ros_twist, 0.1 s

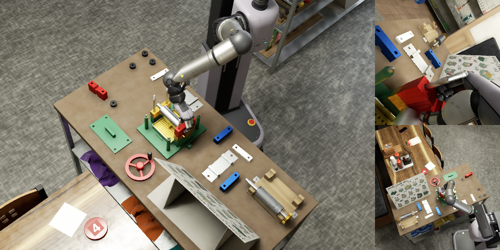R 342 -463 126, 10 -11 -99, 97 25 7, 30, tips 13 20 106, 19 62 108, 3 63 109, -10 69 102. Base. Camera 1207 -950 1646, -47 27 -84, 42 91 6

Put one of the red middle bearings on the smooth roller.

twist: {linear: {x: -0.010, y: -0.004, z: -0.002}, angular: {x: 0.00, y: 0.00, z: 0.00}}
gripper: {position: 0.054}
thumb: {thumb_x: -0.028, thumb_y: -0.004, thumb_z: 0.001}
index: {index_x: 0.002, index_y: 0.034, index_z: 0.001}
middle: {middle_x: 0.000, middle_y: 0.037, middle_z: 0.000}
ring: {ring_x: 0.000, ring_y: 0.000, ring_z: 0.000}
cmd_vel: {linear: {x: 0.000, y: 0.000}, angular: {z: 0.00}}
